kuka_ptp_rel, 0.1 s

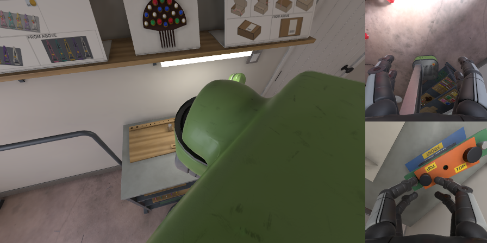R joints 85 56 0 32 146 107 66, 128 -798 956, 0 1 -100, 100 -9 0, 33, tips 19 -25 147, 18 24 146, -18 27 146, -18 -27 146. L joints 95 -28 88 55 67 -156 147, 47 570 1059, 0 0 -100, 100 -9 0, 126, tips 18 74 147, 18 -74 147, -18 -74 147, -18 74 147. Torso joints 826. Base. Head -60 52. Camera 68 -67 1666, 31 -54 -78, -87 -50 0

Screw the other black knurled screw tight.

R: PTP_REL {A1 -0.21, A2 -0.44, A3 0.81, A4 -0.37, A5 0.00, A6 0.07, A7 -9.26}
R: GRIP(32.8)
